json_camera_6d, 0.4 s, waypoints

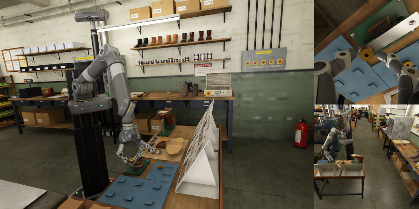R -137 292 959, 7 98 21, 85 -17 50, 38, tips 0 -32 176, 30 125 157, 0 30 178, -30 125 157. Base. Camera 1367, -7 -98 -21
{"arm": {"position": [-0.137, 0.292, 0.959], "rotation": [-0.524, -0.146, 0.839, 0.849, -0.167, 0.501], "gripper": 0.038, "thumb": [0.000, -0.032, 0.176], "index": [0.030, 0.125, 0.157], "middle": [0.000, 0.030, 0.178], "ring": [-0.030, 0.125, 0.157]}, "base": [0.000, 0.000, 0.000]}

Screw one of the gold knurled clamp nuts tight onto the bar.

{"arm": {"position": [-0.137, 0.292, 0.958], "rotation": [-0.992, 0.042, 0.116, 0.104, -0.216, 0.971], "gripper": 0.039, "thumb": [0.000, -0.032, 0.176], "index": [0.030, 0.125, 0.157], "middle": [0.000, 0.030, 0.178], "ring": [-0.030, 0.124, 0.157]}, "base": [0.000, 0.000, 0.000]}
